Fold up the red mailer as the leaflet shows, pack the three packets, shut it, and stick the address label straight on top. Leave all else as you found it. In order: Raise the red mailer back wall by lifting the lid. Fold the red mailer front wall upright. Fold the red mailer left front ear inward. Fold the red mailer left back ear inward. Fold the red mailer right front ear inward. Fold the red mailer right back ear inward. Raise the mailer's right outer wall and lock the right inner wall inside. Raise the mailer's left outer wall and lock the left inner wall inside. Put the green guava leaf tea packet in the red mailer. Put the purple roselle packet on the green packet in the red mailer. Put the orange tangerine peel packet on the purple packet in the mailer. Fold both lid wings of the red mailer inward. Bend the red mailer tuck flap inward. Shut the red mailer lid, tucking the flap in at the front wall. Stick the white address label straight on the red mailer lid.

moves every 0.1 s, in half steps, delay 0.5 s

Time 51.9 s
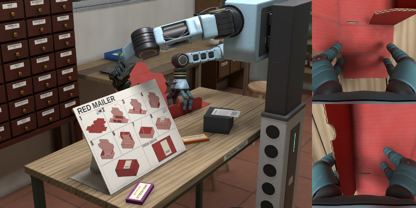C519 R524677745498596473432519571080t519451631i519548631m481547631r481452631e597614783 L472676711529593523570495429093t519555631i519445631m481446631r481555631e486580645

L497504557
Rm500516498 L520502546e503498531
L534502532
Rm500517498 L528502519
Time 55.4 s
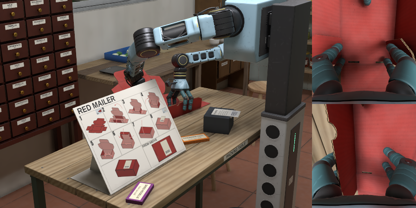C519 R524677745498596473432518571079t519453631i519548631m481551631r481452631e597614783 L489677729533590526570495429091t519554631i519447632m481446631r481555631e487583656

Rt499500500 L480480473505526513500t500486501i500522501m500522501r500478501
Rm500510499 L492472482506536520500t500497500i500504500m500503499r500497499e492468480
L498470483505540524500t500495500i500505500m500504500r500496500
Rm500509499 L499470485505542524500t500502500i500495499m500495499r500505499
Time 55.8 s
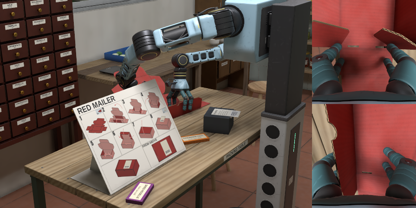C519 R524677745498596473432518571079t519452631i519548631m481551631r481452631e597614783 L482677722535589528570495429093t519555631i519446631m481445631r481555631e487583651

Rm500509500 L499470485505542524500i500498499m500498499r500501499
Rm500508500 L501470488505544522500t500497500i500505500m500505500r500495500
L502468492505544524500t500497500i500504500m500503500r500497500
Rm500507500 L503468497503546523500i500503500m500503500
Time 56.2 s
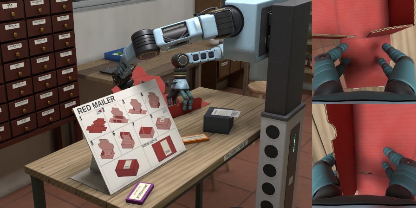C519 R524677745498596473432518571080t518452631i519548631m481551631r481452631e597614783 L478674717532591526559502420073t519546632i519457632m481457632r481543632e486581646

Rt501501501r500501501 L506468499503548523500t500497499i500503499m500504499r500497499
Rm500506501 L507470506501550523500e498474502
L510470509501552523500t500496500i500505500m500505500r500495500e497474505
Rt500502500 L511472515499552522500t500495500e496472516
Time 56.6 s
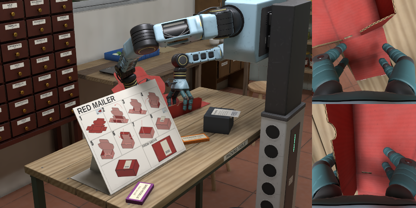C519 R524677745498596473432518571080t518452631i519548631m481551631r481452631e597614783 L478669714525594522538512408071t519545632i519457632m481457631r481543631e486576643

Rm500505500 L512474517499552524500t500495500i500508500m500508500r500492500
L514476520499552524500t500487498i500520496m500520496r500480496
L515482522497554522500t500495500i500505500m500505500r500495500
Rm500505501r500501500 L517486524495554521500i500502500m500502500r500498500
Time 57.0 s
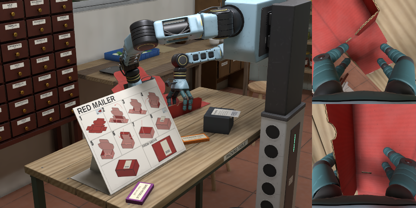C519 R524677745498596473432518571080t519451632i519548631m481550631r481452631e597614783 L479663714517597518506517402063t519541631i519462631m481461631r481539631e485571641

Rm500504501 L517492526495554521500t500495500i500506500m500506500r500494500
Rr500501499 L518496529495554521500t500497501i500499501m500500501r500500501
Rr500500499 L520502529494552519500t500496499i500506499m500506499r500494499e498488543
Rm500503501 L522504530492552519500t500497501i500499501m500499501r500501501
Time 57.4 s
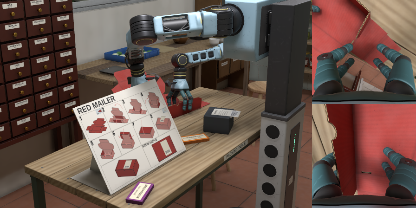C519 R524677745498596473432518571080t519452631i519548631m481550631r481452632e597613783 L480660716509599514479516403041t519531630i519474630m481473630r481527630e485568643

L520506529492550519500t500495499i500508499m500508499r500492499
L515504522495536513500t500499501i500498501m500498501r500502501
hold
Rt500501500m500503501
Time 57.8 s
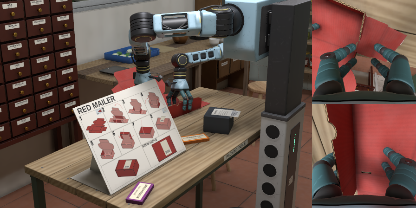C519 R524677745498596473432518571080t519452631i519548631m481550631r481453631e597613783 L483658720501600510450509414036t519528631i519475631m481475631r481525631e484566648

Li500498500r500502500
Rm500502501
hold
L490504510497500497500t500500499
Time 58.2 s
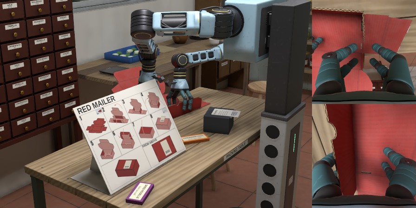C519 R524677745498596473432518571080t519452631i519548631m481549631r481452631e597614783 L486659724494600507430500429030t519525631i519478631m481478631r481522631e485565655

L474510525493502494500
L463518537490504491500t500496499i500503499m500504499r500497499
Rm500501501 L460524540490504490500t500493499i500508498m500509498r500492498
L470530534492504492500t500496500i500505500m500505500r500495500
L481534520495502495500t500501500i500500501m500501500r500500501
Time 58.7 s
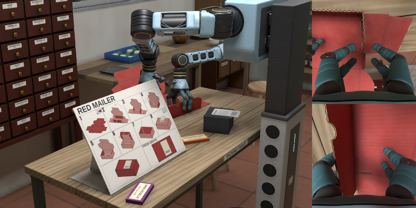C519 R524677745498596473432518571080t519452631i519548631m481549631r481452631e597614783 L486659724494600507429500430034t519525632i519475631m481475631r481525631e485565656

Rt499502500m500501501r500500501 L489536512t500497499i500504499m500504499r500496499
L495536505t500496501i500503501m500502501r500497501
L498530502t500498500i500503499m500503499r500497499
L500520500500500500500t500499501i500501501m500500501r500499501
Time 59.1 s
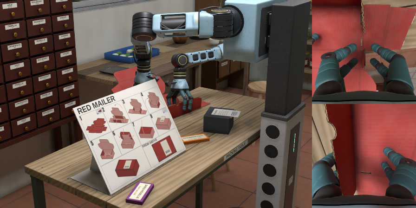C519 R523677746498596473432518571080t519452631i519548631m481549631r481452631e597614783 L480662730499600501427500432024t519520630i519480630m481481630r481520630e486570664

Lt500498499i500504499m500504499r500496499
Rt501501500 Lt500501500i500499500m500499500r500501500
Rr500501500 Lt500497499i500504499m500504499r500496499
Rt501500500 Lt500497501i500503501m500503501r500497501
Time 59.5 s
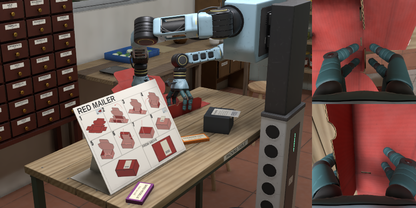C519 R523677746498596473432518571079t518452631i519548631m481549631r481452631e597614783 L479667732500600500427500432019t519518631i519482631m481483631r481518631e487573666

Rm500500502
Lt500497501i500503501m500503501r500497501
Lt500495500i500504500m500504500r500496500
Rm500500501 Lt500494500i500505500m500505500r500495500
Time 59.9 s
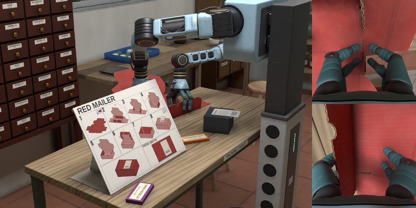C519 R523677746498596473432518571079t518452631i519548631m481549631r481451631e597614783 L479669731500600500427500432017t519518630i519484630m481484630r481516630e487574667

Rr500501499 Lt500494500i500505500m500505500r500495500
Lt500495500i500505500m500505500r500495500
Rt499501500m500499502 Lt500496500i500505500m500505500r500497500
Lt500497499i500504498m500505498r500495498
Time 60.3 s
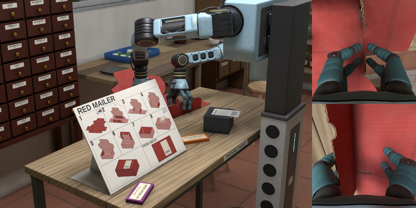C519 R523677746498596473432518571080t519452631i519548631m481549631r481452631e597614783 L479669731500600500427500432010t519513631i519488631m481488631r481513631e487574667

L502500498t500495496i500508495m500509495r500490495
Rr500499500 L508502494t500498498i500504497m500504497r500495497e498492498
Rr500499501 L511504488
L513504487i500503499
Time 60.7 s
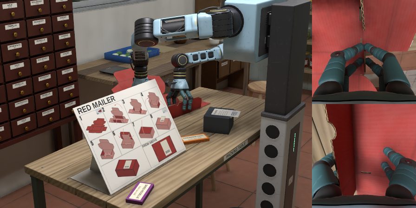C519 R523677746498596473432518571080t519452631i519548631m481549631r481453631e597614783 L479669731500600500427500432000t519507632i519493632m481492632r481509632e487574667

L513504489t500499499i500502499m500503498r500497498
L508502492t500504500i500496500m500498499r500502499
Rt501501500 Lt500509500i500491500m500492500r500508500
Lt500510501i500489501m500490501r500509501
Rt501501501r500501500 Lm500492501r500508501
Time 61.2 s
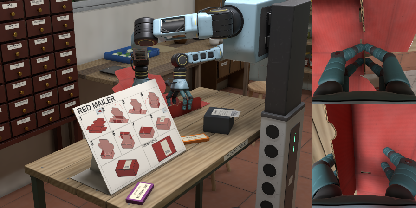C519 R523677746498596473432518571080t518452631i519548631m481548631r481452631e597614783 L480669731500600500427500432000t519506630i519494630m481492631r481508631e487573667

hold
Lt500502500r500502500
Rm500499501r500501500
Rt499502500
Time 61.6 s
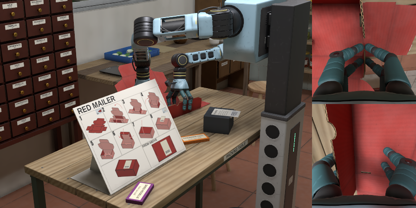C519 R523677746498596473432518571080t518452631i519548631m481548631r481451631e597614783 L482670729500600500427500432004t519510630i519490630m481490630r481511630e487573665

hold
Rr500501500
Rm500498502
hold
hold
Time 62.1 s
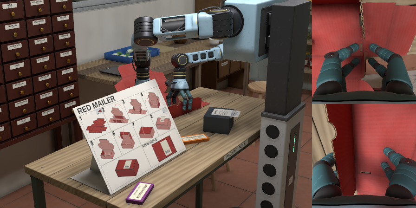C519 R523677746498596473432518571080t519452631i519548631m481548631r481452631e597614783 L482670729500600500427500432020t519518631i519482631m481482631r481518631e487573665

hold
hold
L500500500
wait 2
L514508485
L527516471t500495500i500505500m500505500r500495500
Rt501501500 L527516471
Rm500498502 Lt500495500i500505500m500505500r500495500
Lt500495500i500505500m500506500r500495500
Rr500499500 Lt500495500i500505500m500505500r500495500
Lt500495500i500505500m500506500r500495500
Lt500495500i500505500m500506500r500495500
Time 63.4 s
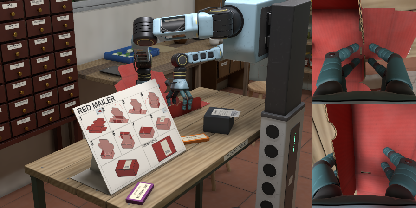C519 R523677746498596473432518571079t518452631i519548631m481548631r481452631e597614783 L484671726500600500427500432016t519516631i519484631m481484631r481516631e486573664

Rt499501500 Lt500495500i500505500m500505500r500494500
Rr500501500 Lt500497499i500505498m500504498r500495498
Lt500495497i500510495m500509495r500490495
Rm500497502 Lt500492495i500514492m500513492r500487492
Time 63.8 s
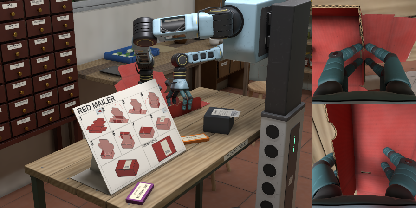C519 R523677746498596473432518571080t519452631i519548631m481548631r481452631e597614783 L485672725500600500427500432004t519510631i519490631m481490631r481510631e486573662

Li500513493m500513493r500488493
L502502500
L508506500i500512494
L517514498
L523520497
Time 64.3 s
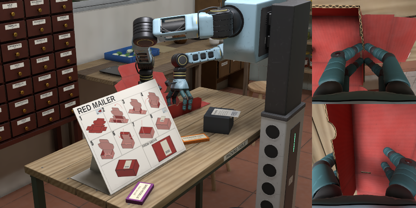C519 R523677746498596473432518571080t518452631i519548631m481548631r481452631e597614783 L485672725500600500427500432000t519507631i519492632m481492632r481508632e486573662

Rm500498501 L530528497
L530532497
L529534498
L527536500
Rt500499500 L524536501
